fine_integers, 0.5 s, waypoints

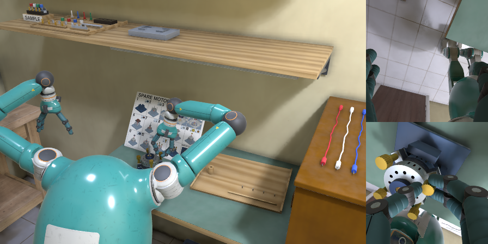R 409 -111 983, -12 27 -96, 13 -95 -28, 7, tips 0 -14 146, 12 10 145, -12 12 147. L 319 341 1095, 0 0 -100, 0 -100 0, 126, tips 0 75 145, 12 -74 147, -12 -74 147. Camera -834 -500 1815, 86 20 -46, 22 -98 0
40945,-11146,98338,-28510,-2080,1517,745,0,-1376,14552,1151,975,14533,-1152,1182,14695,31943,34144,109478,-31416,-3,1,12610,0,7514,14545,1152,-7404,14655,-1152,-7405,14655

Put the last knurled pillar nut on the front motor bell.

41103,-11165,98262,-26111,13524,3529,0,0,-76,13952,1152,375,14333,-1152,282,14295,31968,34137,109468,-31416,6,1,12610,0,7514,14544,1151,-7404,14655,-1151,-7405,14655
